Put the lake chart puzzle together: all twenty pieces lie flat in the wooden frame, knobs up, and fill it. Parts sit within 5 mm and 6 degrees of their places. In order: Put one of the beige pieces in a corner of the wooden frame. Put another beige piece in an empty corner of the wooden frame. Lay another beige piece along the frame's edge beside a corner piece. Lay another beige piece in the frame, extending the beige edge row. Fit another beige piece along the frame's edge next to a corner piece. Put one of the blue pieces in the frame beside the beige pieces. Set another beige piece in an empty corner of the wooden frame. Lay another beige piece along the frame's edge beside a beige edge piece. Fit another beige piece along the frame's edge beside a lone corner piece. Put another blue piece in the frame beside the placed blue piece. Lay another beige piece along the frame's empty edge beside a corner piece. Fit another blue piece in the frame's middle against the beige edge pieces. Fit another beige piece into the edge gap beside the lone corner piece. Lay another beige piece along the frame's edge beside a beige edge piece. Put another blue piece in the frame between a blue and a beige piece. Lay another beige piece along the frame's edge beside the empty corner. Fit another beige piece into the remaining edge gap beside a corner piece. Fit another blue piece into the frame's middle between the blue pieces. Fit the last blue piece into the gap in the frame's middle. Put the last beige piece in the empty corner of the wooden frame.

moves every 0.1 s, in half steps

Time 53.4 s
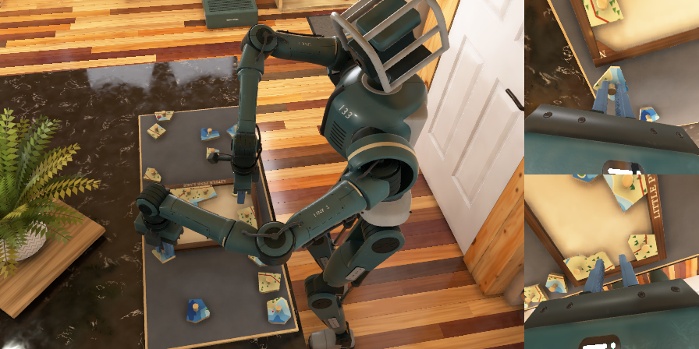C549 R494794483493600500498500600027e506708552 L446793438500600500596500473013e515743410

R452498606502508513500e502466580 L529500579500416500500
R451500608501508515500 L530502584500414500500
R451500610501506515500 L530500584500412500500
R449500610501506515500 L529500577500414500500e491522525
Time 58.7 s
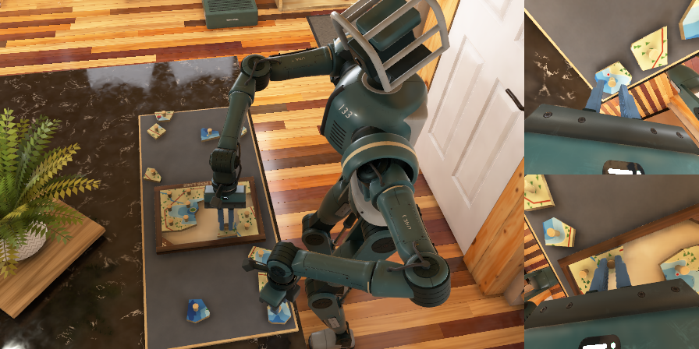C549 R486799457502595469400501498013e504731546 L520799400500600501558500581027e588721375

R500516498 L500530500
R500514498 L500526500500500500500
R503510496 L500520500
R502506498 L502514500
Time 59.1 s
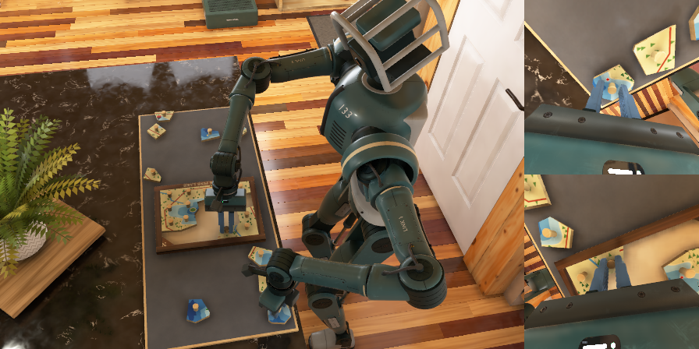C549 R486802456501595469400501498013e504732545 L520804400500600501558499581027e586722375

R502504498500500500514 L500508500500500500473
hold
R500502500 L500500500
hold
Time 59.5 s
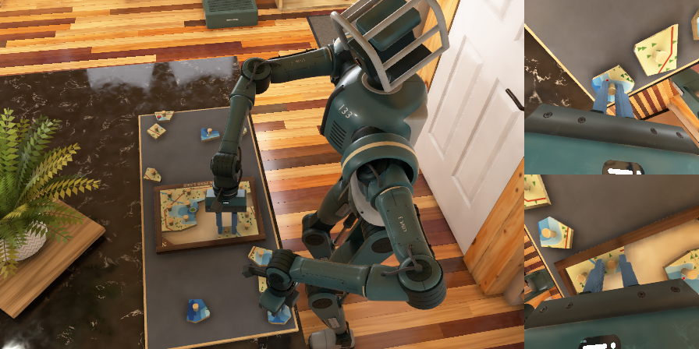C549 R487802456501595469400501498027e504733545 L520805400500600501558499581013e586723375

R500496500 L500496500
R500480500 L500474500
R498464502 L500450502500502500500
R488460518500508500500 L496446511500510500500
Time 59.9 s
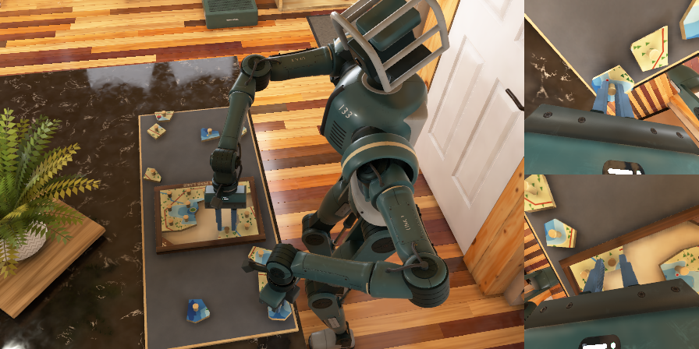C549 R486797457501595469400501499027e504730545 L520798400500600501559499580013e588721375

R476466538502516498500 L489456522500520500500
R461480563505524497500 L479472543500534500500
R448490583505530497500 L467484561500544500500
R438496602505532497500 L460494577500552500500
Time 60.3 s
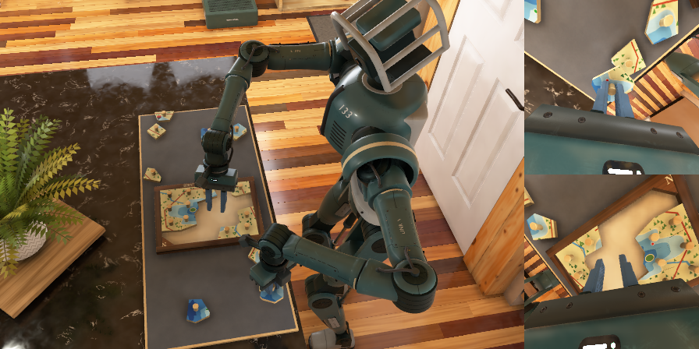C549 R477793472497596472402502518027e502726556 L515793411500600501579499561013e582726374

R431498610505534497500 L456500587500556500500
R430500614505534497500 L455500591500558500500
R430502614504534499500e502490568 L453500590500558500500
R429502616504536499500e506488562 L453500592500558502500e395558534
